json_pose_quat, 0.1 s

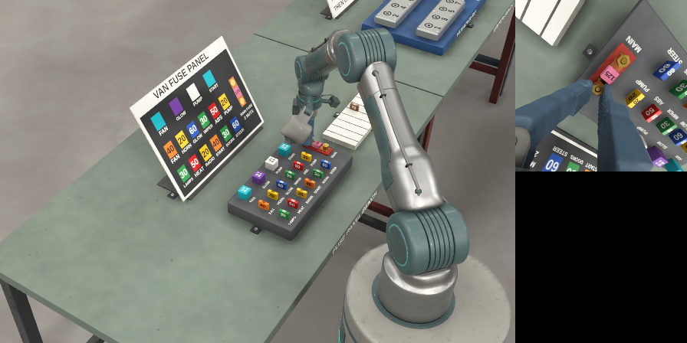R 372 -571 70, 0 -1 -100, -12 99 -1, 15. Base. Camera 123 967 1346, 18 -72 -67, -97 -25 0
{"arm": {"position": [0.372, -0.571, 0.070], "rotation": [0.001, -0.060, 0.998, -0.003], "gripper": 0.015}, "base": [0.000, 0.000, 0.000]}

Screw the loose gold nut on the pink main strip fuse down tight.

{"arm": {"position": [0.373, -0.571, 0.070], "rotation": [0.001, -0.038, 0.999, -0.002], "gripper": 0.012}}
